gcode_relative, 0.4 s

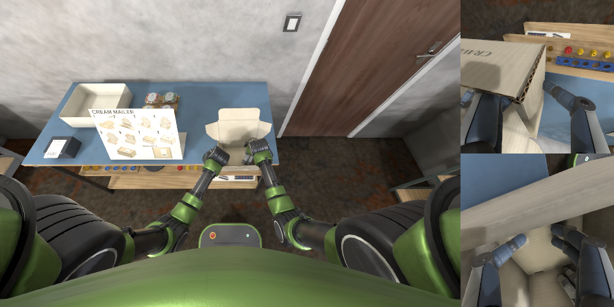R 541 -93 820, -1 21 -98, -98 20 5, 39, tips 0 -26 144, 12 29 146, -12 30 146. L 511 63 827, 35 -24 -90, 10 97 -22, 20, tips 0 16 143, 12 -23 147, -12 -20 146. Base. Head 0 62. Camera 93 -1 1696, 47 0 -88, 0 -100 0

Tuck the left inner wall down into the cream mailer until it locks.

T1 G91 G1 X0.0 Y0.0 Z0.0 A0.0 B0.0 C0.0 S55.4
T1 M100 (thumb) 0.0 -3.3 1.1
T1 M100 (index) 0.0 1.6 0.8
T2 G91 G1 X0.0 Y1.4 Z1.3 A-5.7 B-0.2 C-0.1 S0.0
T2 M100 (thumb) 0.0 -3.1 0.2
T2 M100 (index) 0.0 2.2 -1.1
T2 M100 (middle) 0.0 4.6 -1.4
